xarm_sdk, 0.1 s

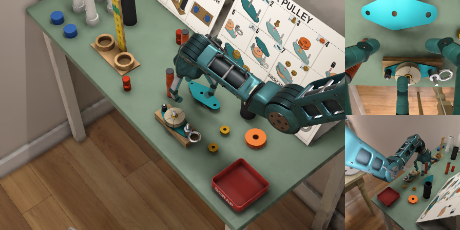R 608 -1 87, 0 0 -100, -82 57 0, 71, tips 0 -44 153, 38 22 153, -38 22 152. Base. Camera -105 724 1316, 45 -41 -80, -70 -71 -3
arm.set_servo_cartesian([607.6, -1.2, 86.8, -179.8, 0.1, -124.4])
arm.set_gripper_position(410)
arm.move_thumb(0.0, -44.0, 152.6)
arm.move_index(38.1, 22.0, 152.8)
arm.move_middle(-38.0, 21.9, 152.4)
base.move(0.0, 0.0, 0.0)

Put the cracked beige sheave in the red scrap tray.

arm.set_servo_cartesian([605.0, 47.9, 91.5, -180.3, -0.1, -125.2])
arm.set_gripper_position(417)
arm.move_thumb(0.0, -44.3, 152.7)
arm.move_index(38.9, 22.5, 153.0)
arm.move_middle(-38.7, 22.0, 152.5)
